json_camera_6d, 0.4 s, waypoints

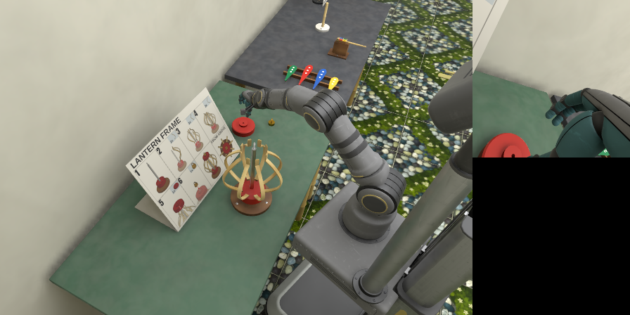R 34 -191 1358, -15 48 86, -30 -86 42, 51, tips 13 7 104, 20 71 105, 5 71 105. Base. Camera 1066, 0 -64 -77
{"arm": {"position": [0.034, -0.191, 1.358], "rotation": [-0.940, 0.199, -0.276, -0.304, -0.855, 0.419], "gripper": 0.051, "thumb": [0.013, 0.007, 0.104], "index": [0.020, 0.071, 0.105], "middle": [0.005, 0.071, 0.105]}, "base": [0.000, 0.000, 0.000]}

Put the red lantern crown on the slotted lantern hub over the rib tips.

{"arm": {"position": [0.028, -0.166, 1.440], "rotation": [-0.722, 0.529, -0.445, -0.691, -0.551, 0.468], "gripper": 0.052, "thumb": [0.013, 0.008, 0.104], "index": [0.020, 0.071, 0.105], "middle": [0.005, 0.071, 0.106]}, "base": [0.000, 0.000, 0.000]}
